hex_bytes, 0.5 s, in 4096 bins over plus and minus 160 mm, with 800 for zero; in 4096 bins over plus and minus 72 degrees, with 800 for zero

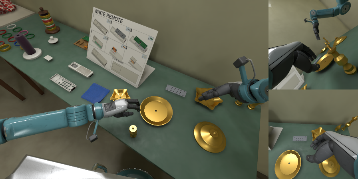R 267 406 264, -65 75 13, 67 49 56, 33, tips 15 22 124, 21 70 126, 4 70 125. L -1 493 247, 63 75 22, -70 67 -25, 22, tips 15 -28 124, 21 -65 125, 4 -66 125. Base. Head 11 54. Camera 565, 0 81 59, 100 0 0

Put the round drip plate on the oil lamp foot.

9318FFC127E5655988AEF7FB80F8038008048018007E97FA80180880680B7FE80CC44800800800800800800800800800800800800800800
